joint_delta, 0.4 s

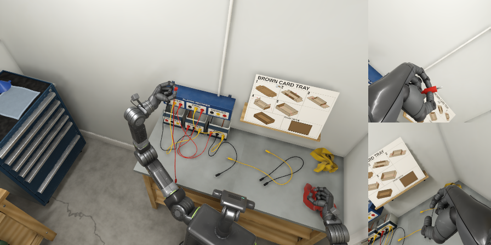R joints 147 89 -96 123 -77 55 -93, 423 -261 371, 31 85 -42, 94 -35 -1, 9, tips 17 29 106, 18 64 108, 6 43 74, -10 40 66, -22 39 59. L joints 154 62 -52 68 86 -86 94, 343 439 727, 64 -77 9, -77 -64 0, 1, tips 16 -34 107, 20 -56 108, 7 -46 63, -10 -44 56, -22 -42 51. Torso joints 194. Base. Camera -316 -48 1602, 49 34 -81, 56 -83 -1

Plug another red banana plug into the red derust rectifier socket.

Rt500500500i500500500m500500500r500500500l500500500 L536523545362522452371499t501491496i500508495m500500500r500500500l500500499 B500500500
